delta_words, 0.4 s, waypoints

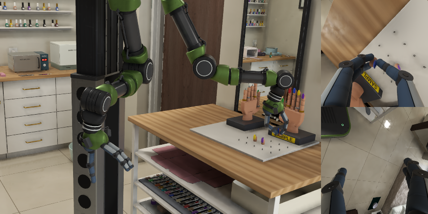R -140 539 1143, 46 87 -19, 80 -50 -33, 126, tips 0 -75 146, 12 74 147, -12 74 147. L 547 545 1638, 31 95 -8, -92 32 21, 7, tips 0 12 144, 12 -9 146, -12 -13 146. Base. Camera 637, 1 27 96, 100 -4 0

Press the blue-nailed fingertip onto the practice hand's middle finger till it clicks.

R right 0 L left 9 up 47 away 80 tipnear 2 cw 29 tipright 4 close 7t500492497i500507497m500506498 B500500500
